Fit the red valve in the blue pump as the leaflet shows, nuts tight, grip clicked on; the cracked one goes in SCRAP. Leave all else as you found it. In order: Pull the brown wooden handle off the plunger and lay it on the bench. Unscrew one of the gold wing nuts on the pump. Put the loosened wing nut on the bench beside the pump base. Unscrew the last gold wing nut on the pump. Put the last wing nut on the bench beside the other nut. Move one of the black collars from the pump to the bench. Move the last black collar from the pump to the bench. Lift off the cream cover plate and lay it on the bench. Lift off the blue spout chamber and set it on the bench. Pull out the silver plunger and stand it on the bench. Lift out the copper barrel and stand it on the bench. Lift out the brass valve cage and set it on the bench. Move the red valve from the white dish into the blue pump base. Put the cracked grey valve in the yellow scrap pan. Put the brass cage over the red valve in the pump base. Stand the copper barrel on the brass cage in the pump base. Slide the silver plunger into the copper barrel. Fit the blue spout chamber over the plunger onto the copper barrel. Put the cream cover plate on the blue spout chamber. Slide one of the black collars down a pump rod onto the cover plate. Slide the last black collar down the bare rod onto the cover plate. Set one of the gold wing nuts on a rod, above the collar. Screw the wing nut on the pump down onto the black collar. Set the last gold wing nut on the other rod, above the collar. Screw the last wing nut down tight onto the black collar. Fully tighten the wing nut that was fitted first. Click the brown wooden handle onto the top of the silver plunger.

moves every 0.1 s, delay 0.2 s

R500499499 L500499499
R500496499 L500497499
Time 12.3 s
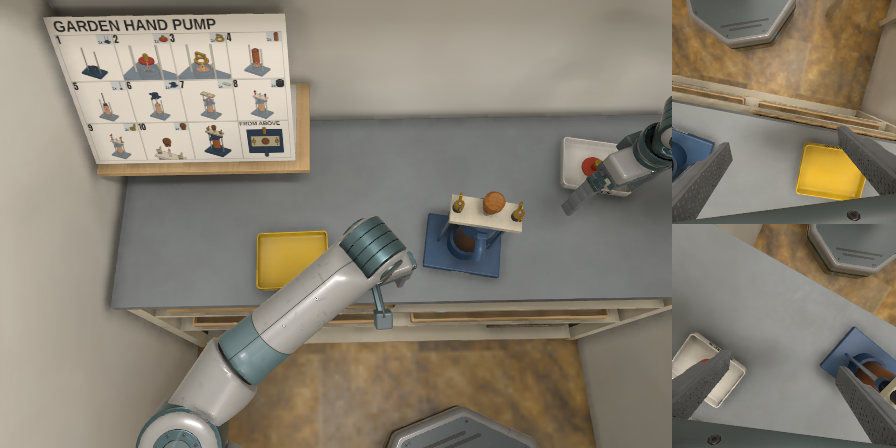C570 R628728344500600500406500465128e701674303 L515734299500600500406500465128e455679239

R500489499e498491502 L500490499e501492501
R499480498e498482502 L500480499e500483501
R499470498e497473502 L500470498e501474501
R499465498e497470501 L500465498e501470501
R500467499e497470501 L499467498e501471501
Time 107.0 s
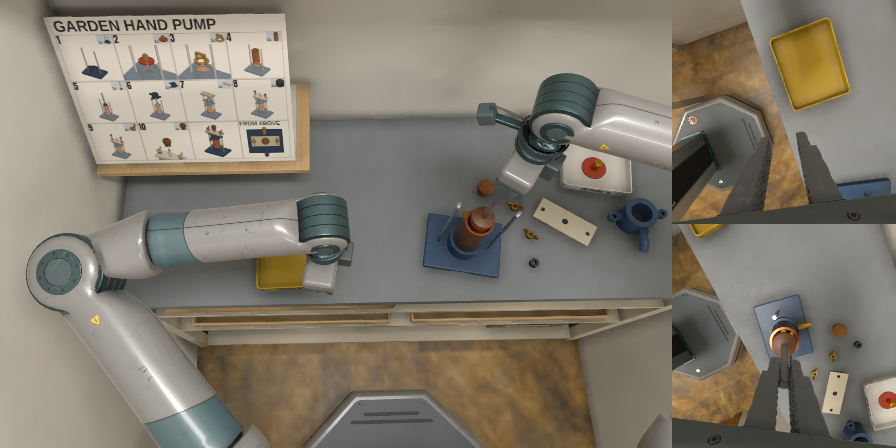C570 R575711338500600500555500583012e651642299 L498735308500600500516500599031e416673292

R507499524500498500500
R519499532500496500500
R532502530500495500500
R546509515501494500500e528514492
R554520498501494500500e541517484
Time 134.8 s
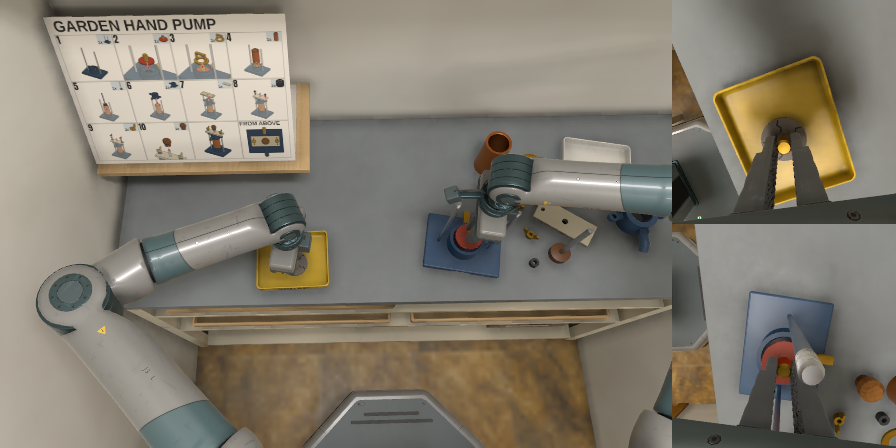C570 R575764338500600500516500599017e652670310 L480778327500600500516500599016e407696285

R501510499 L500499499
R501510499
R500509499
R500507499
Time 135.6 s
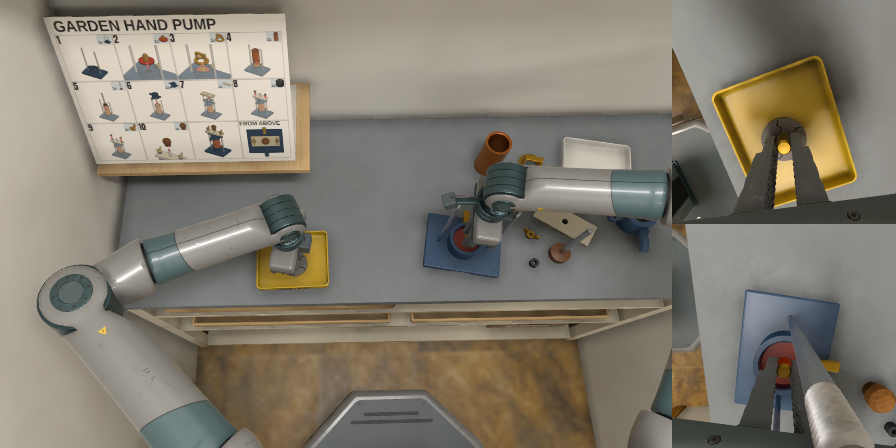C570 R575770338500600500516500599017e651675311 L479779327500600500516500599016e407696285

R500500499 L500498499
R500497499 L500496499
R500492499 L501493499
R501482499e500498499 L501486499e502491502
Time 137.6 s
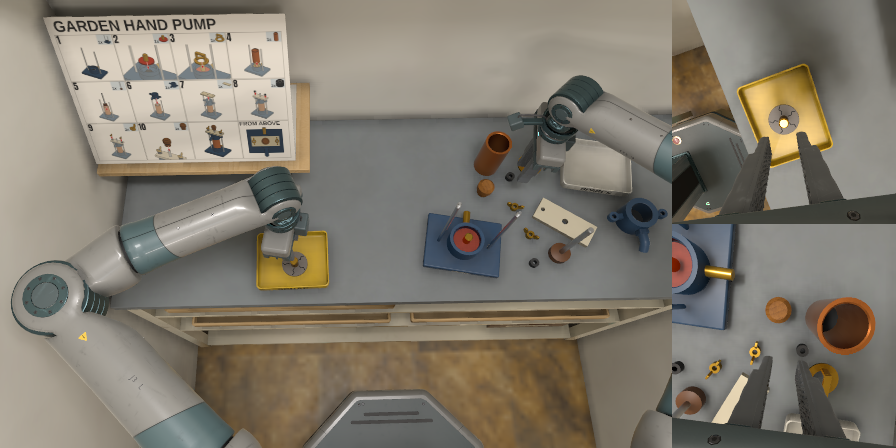C570 R609763376500600499516501599029e658677308 L480753327500600500516500599031e406683284

R528518530
R517511518
R508505509
R503501503501500499500
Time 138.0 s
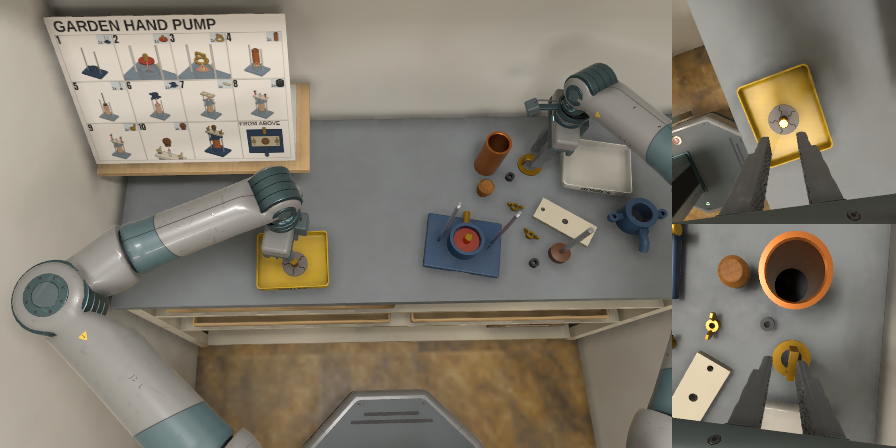C570 R620770388499600499516501599029e654685311 L480753327500600500516500599031e406683284

hold
hold
R500499499
hold
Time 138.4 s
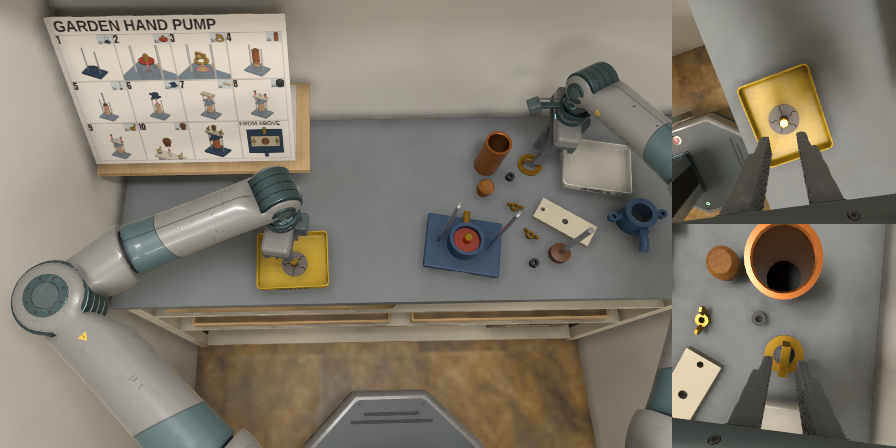C570 R621771390500600500515500599029e652686312 L480753327500600500516500599031e406683284

hold
R499499499
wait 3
R500506498
R500513498500501500500
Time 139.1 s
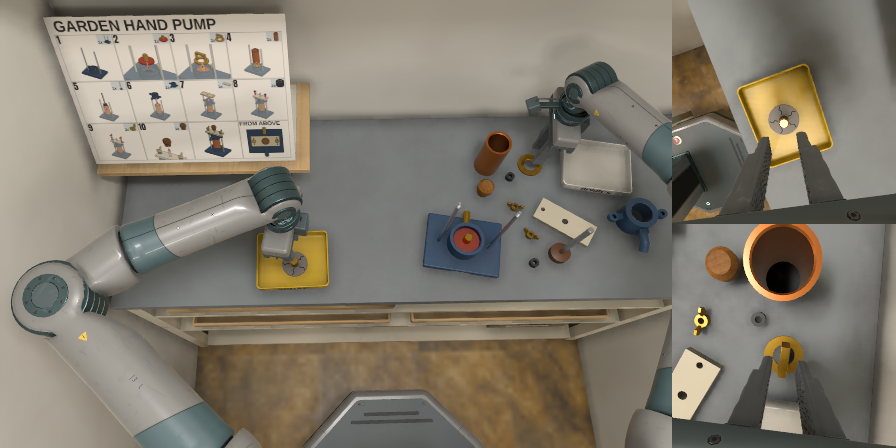C570 R621771390500600500515500599029e652686312 L479753327500600500516500599031e406683284

R500517498
R500514499
R500509499
hold
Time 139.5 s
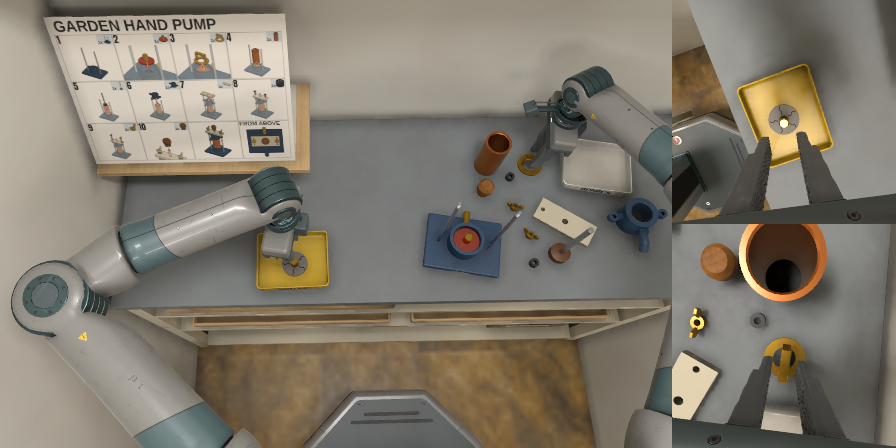C570 R621775390500600500516500599029e652688312 L480753327500600500516500599031e406683284

hold
hold
hold
R500499499500500500471
hold
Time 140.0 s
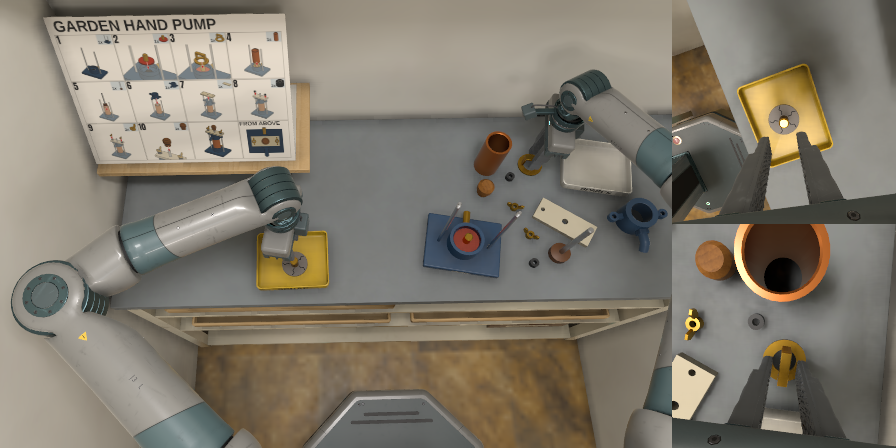C570 R621777390500600500516500599029e652689312 L480753327500600500516500599031e406683284

hold
hold
R498493497
R494484492
R486475483e507481495
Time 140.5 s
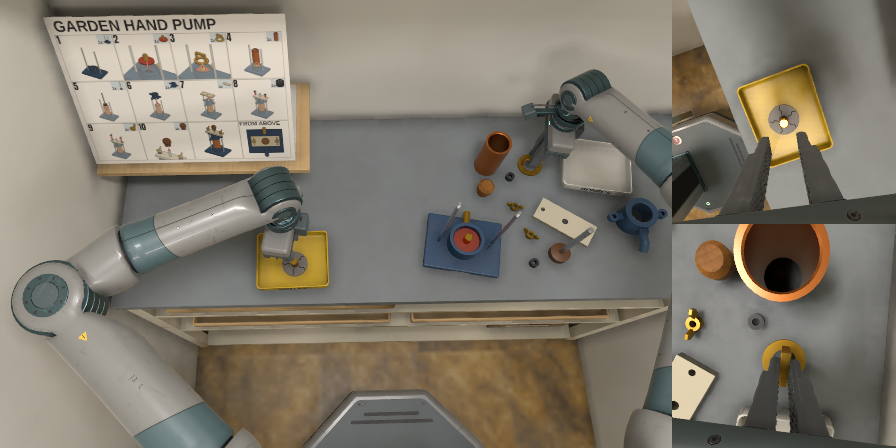C570 R621777390500600500516500599011e652689312 L480753327500600500516500599031e406683284

R475471470
R467470460
R461471454
R459471452
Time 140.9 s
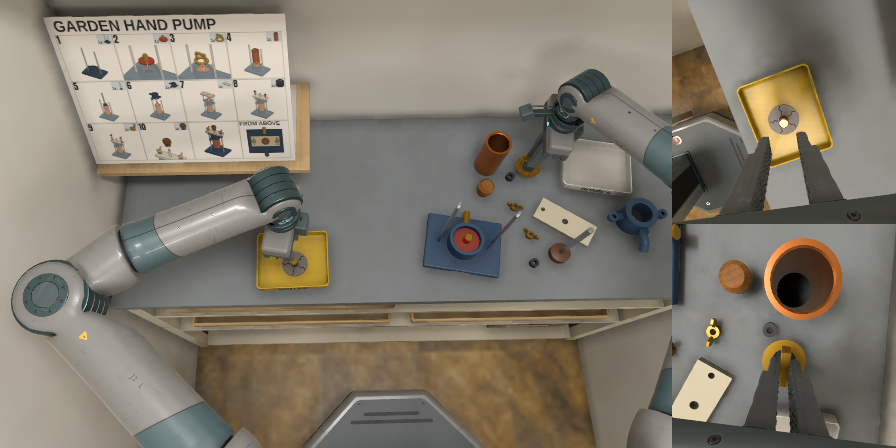C570 R616770385500600501516499599011e654684311 L480753327500600500516500599031e406683284

R458471451
R457472450
R457475449e498479497
R456480448e493481500
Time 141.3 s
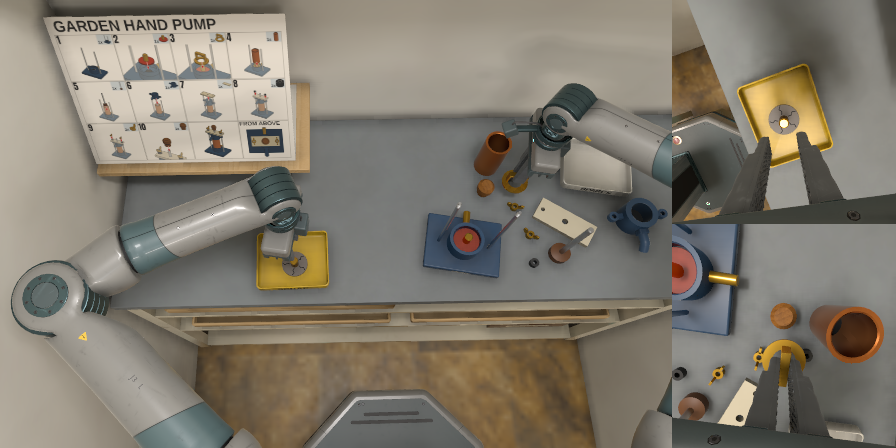C570 R603761370501600501516499599011e658676308 L479753327500600500516500599031e406683284

R455487447e490484502
R455493447
R455496449
R460498454
